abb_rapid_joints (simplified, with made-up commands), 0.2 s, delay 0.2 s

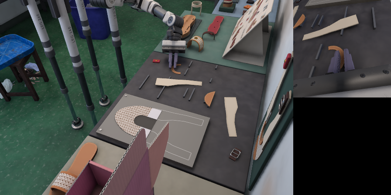R joints -104 67 105 130 83 51 44, 612 31 795, 39 -70 -60, -87 -49 0, 11. Torso joints 587. Base. Camera 1099 -760 1485, -46 55 -69, 80 60 -5
MoveAbsJ [-104.5,66.8,104.7,130.0,82.9,51.5,44.2], v10, fine, tool0;
g_MoveTo 11.1;
Set_torso [587.1];
Set_base [0.0,0.0,0.0];

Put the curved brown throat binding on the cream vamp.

MoveAbsJ [-102.2,69.1,100.3,132.3,82.1,51.9,39.3], v150, fine, tool0;
g_MoveTo 8.3;
Set_base [0.3,0.1,0.0];
